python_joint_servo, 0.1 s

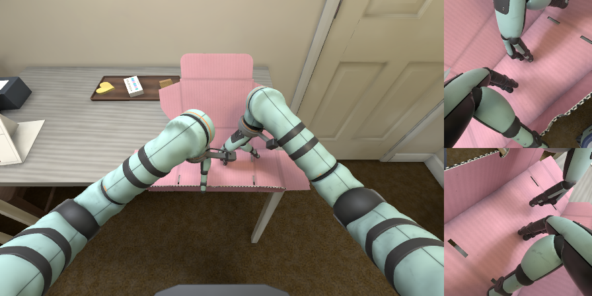R joints 53 17 -27 83 94 -121 -4, 506 -57 829, 1 -29 -96, -2 96 -29, 81, tips 13 -10 103, 18 89 104, 4 90 105. L joints 49 20 -38 108 93 -148 121, 434 45 850, -37 0 -93, -93 0 37, 81, tips 13 13 102, 18 -88 105, 3 -90 105. Torso joints 218. Base. Head 0 43. Camera 154 -1 1334, 61 0 -79, 0 -100 0
right.servo_j([0.932, 0.294, -0.479, 1.453, 1.632, -2.108, -0.062])
right.gripper.move(0.081)
right.move_thumb(0.013, -0.010, 0.103)
right.move_index(0.018, 0.089, 0.104)
right.move_middle(0.004, 0.090, 0.105)
left.servo_j([0.864, 0.345, -0.672, 1.892, 1.615, -2.588, 2.104])
left.gripper.move(0.081)
left.move_thumb(0.013, 0.013, 0.102)
left.move_index(0.018, -0.088, 0.105)
left.move_middle(0.003, -0.090, 0.105)
torso.move(0.218)
base.move(0.000, 0.000, 0.000)
head.move(-0.002, 0.753)

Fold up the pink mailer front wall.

right.servo_j([0.937, 0.290, -0.492, 1.432, 1.625, -2.116, -0.063])
right.move_thumb(0.013, -0.011, 0.104)
right.move_middle(0.005, 0.095, 0.106)
left.servo_j([0.863, 0.351, -0.686, 1.871, 1.559, -2.520, 2.047])
left.move_thumb(0.013, 0.011, 0.104)
left.move_index(0.017, -0.088, 0.105)
left.move_middle(0.004, -0.090, 0.105)
